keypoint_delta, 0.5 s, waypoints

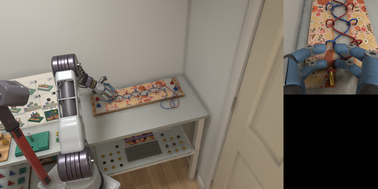R -245 1044 1194, 69 70 17, 26 -2 -97, 14, tips 18 -15 131, 18 15 130, -18 16 130, -18 -16 130. Camera 1082, -3 66 75, 100 5 0

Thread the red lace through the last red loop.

R485477496499499504501499495i500500500m500500500r500500500
